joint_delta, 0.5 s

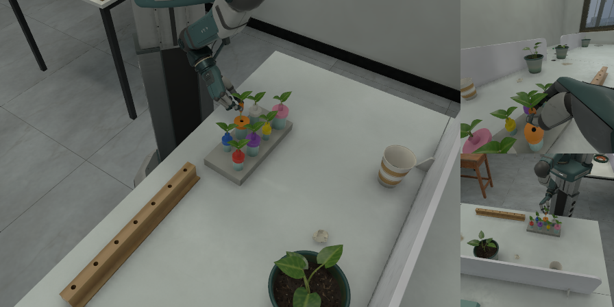R joints -21 89 140 -105 59, 313 135 163, 27 65 -71, 92 -38 0, 3, tips 15 33 125, 16 59 125, 7 44 67. Torso joints 858. Base. Camera 1124 -114 938, -62 17 -76, 26 97 0

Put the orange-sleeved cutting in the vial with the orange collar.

R488503495502503497t501505498i500496499m500500501 B500500500
